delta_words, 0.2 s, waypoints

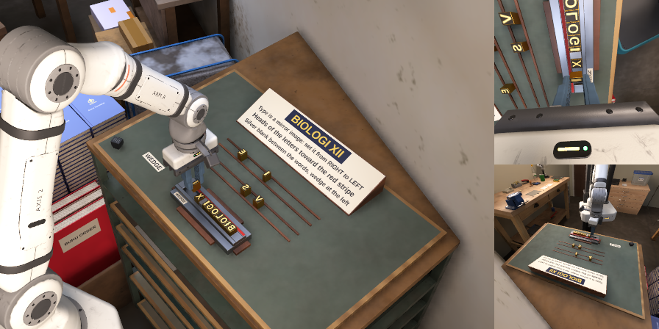R -115 1003 849, 0 100 0, -77 0 -64, 19. Camera 1092, 0 75 67, 100 0 0

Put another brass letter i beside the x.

R left 2 down 6 tipaway 0 close 19
